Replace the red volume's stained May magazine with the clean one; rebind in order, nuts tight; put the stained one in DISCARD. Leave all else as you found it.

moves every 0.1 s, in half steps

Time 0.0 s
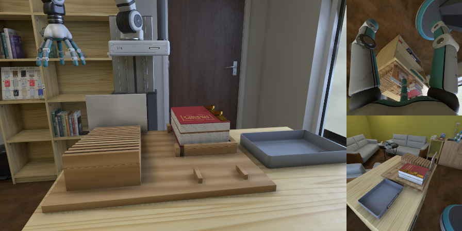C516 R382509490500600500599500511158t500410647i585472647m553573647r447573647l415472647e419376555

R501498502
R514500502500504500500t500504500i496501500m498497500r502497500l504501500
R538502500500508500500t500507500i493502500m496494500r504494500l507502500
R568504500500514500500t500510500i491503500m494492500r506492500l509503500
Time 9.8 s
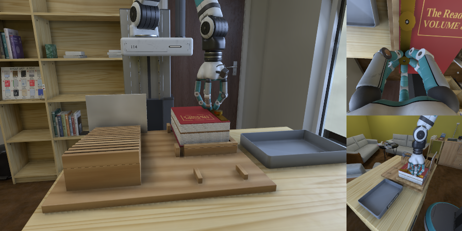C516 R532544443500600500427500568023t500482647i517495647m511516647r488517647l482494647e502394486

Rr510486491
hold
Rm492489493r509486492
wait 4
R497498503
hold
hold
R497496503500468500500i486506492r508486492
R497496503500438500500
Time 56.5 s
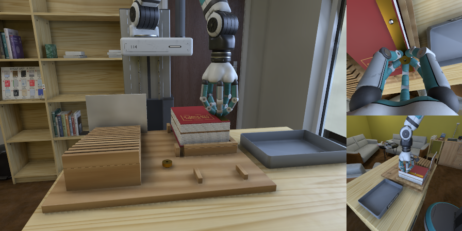C516 R535545423500600500545500411019t500482647i518492646m512515646r494515646l484496645e502402477

R500496504500394500500i478506487l510506493
R501498506500396500500
R499498507500396500500
R499496507500396500500
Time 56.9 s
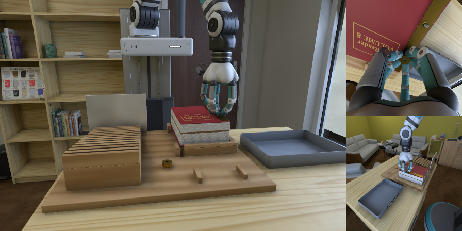C516 R535544423500600500595500469019t500482647i518493646m512515646r493515646l484496645e502401477

R499498507500396500500i478507486r512485489l510505494
R496498506500394500500
R496496506500394500500
R496498506500396500500
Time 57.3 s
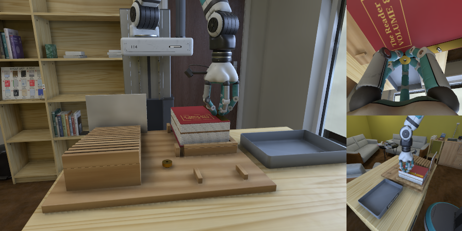C516 R535544423500600499589500546019t500482647i519493646m512515646r493515646l484496645e502401478

R494498507500396500500
R494496505501396502500t501516491i478508486r511485489
R494496505501396502500t501514493i481507489m492480488r509487491l508504496
R493498503500396500500t500506497i492503496m497491496r504494497l503502498
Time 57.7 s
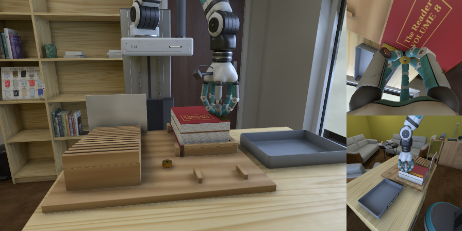C516 R536544423500600500531500595019t500482647i519493646m512515646r493515646l484496645e502401478

R493498503500398500500t500499500i500499500m501500500r501500500l500500499
R495498502500450500500m501500500r501501500l500500499
R494498501500534500500i501499500m502500500r501501500l500501500
R494498501500590500500t500500499r500501499l499501499
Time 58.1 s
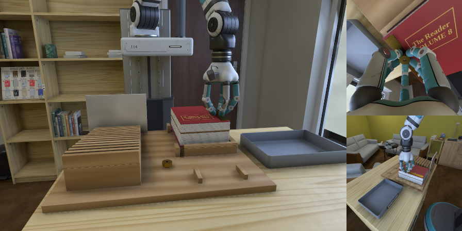C516 R535544423500600500491500600024t500480647i520492647m512517647r492517647l482495645e501401478

R496498502500606500500t500498500i502499500m502501500r499501499l499500500
R498498501500606500500t500496500i504499500m503503500r497502499l497498500
R498498501500606500500i502499500r497502499l498498500
R496498502500606500500i501500500r499501500
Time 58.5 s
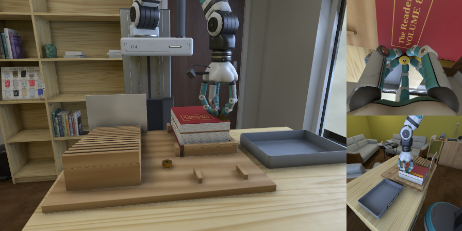C516 R535544423500600500557500582028t500477647i522492647m514518647r491519646l480494645e501401478

R497498503500606500500m500501500r497501500l499499500
R497498503500604500500l499499501
R499498503500604500500r497500500
R498498501500606500500i500501500
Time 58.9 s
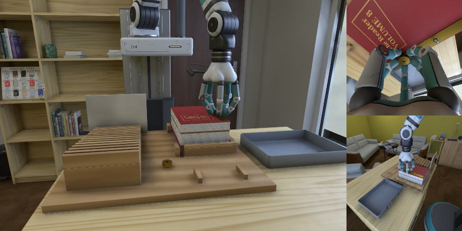C516 R535544423500600500600500507032t500476647i522492647m515519647r487520646l478493646e502401478

R498498501499606498500
R496498502499606498500
R496498502500604500500
R498498501500604500500
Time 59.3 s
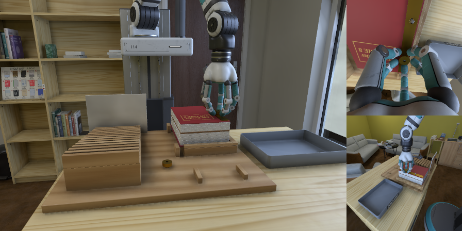C516 R535544423500600500574500433032t500476647i523493647m515519647r487520646l478493646e502401478

R499498503500606500500
R499498503500606500500
R498498501500604500500
R496498502499604498500
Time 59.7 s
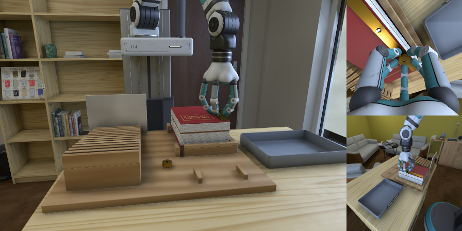C516 R535544423499600500514500401032t500476647i523493647m515519647r487520646l478493646e502402478

R496498502499606498500
R497498503500606500500
R499498503500604500500
R498498501500604500500
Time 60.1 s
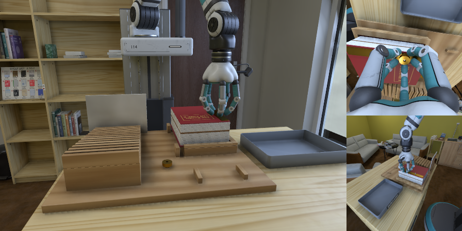C516 R535544423500600500431500427032t500476647i523493647m515519647r487520646l478493646e502401478

R498498501500606500500
R496498502500606500500
R497498503500604500500
R499498503500604500500
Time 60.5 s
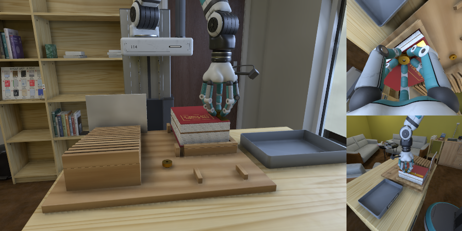C516 R535544423500600501401500489032t500476647i523493647m515519647r487520646l478493646e501402477

R499498503500606500500t500504500i497501500m498498500r501498501l502500501
R496498502500606500500t500506500i495502500m496496500r502496501l504501501
R496498502498592501500t500506499m496496500r502496500l504501500
R498498501498552501500i495502500m496495500r503495500l506502500
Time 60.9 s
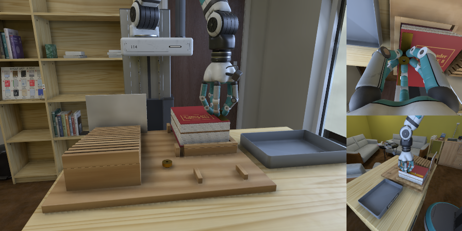C516 R535544423500600500427500568025t500479648i519494647m512517647r488517647l480493647e501401477

Rt500501499i497501500m497495500l506502500
R496498502i499500499m499499499r500499499
Rt500506498i493503496m495494496r505494496l506502496
R499500503500486500500t500512494i485506491m491488491r509487491l514505490
